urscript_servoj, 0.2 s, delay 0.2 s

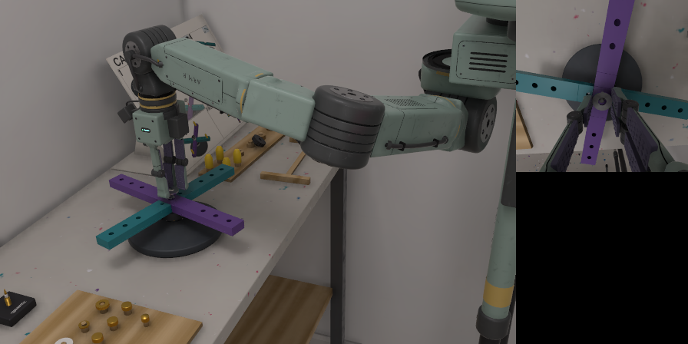R joints -82 105 81 94 74 98 -15, 661 284 102, 0 0 -100, 2 -100 0, 28. Torso joints 618. Camera 37 1022 595, 45 -77 -45, -87 -49 -5
servoj([-1.4296, 1.8395, 1.4068, 1.6339, 1.2904, 1.7144, -0.2678])
rq_move(196)
set_torso([0.618])

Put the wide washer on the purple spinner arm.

servoj([-1.4327, 1.8226, 1.4243, 1.6491, 1.3075, 1.6953, -0.2727])
rq_move(162)
